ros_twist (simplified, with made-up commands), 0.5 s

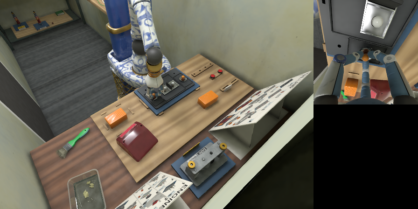R 345 -132 829, -3 -3 -100, 96 -27 -2, 13, tips 0 -15 146, 12 7 146, -13 8 146. Base. Camera 878 -520 1574, -49 37 -79, 63 78 -2

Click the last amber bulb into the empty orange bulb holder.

twist: {linear: {x: 0.000, y: 0.000, z: 0.000}, angular: {x: 0.00, y: 0.00, z: 0.00}}
gripper: {position: 0.021}
thumb: {thumb_x: 0.000, thumb_y: -0.016, thumb_z: 0.004}
index: {index_x: 0.019, index_y: 0.010, index_z: 0.006}
middle: {middle_x: -0.018, middle_y: 0.012, middle_z: 0.005}
cmd_vel: {linear: {x: 0.000, y: 0.000}, angular: {z: 0.000}}
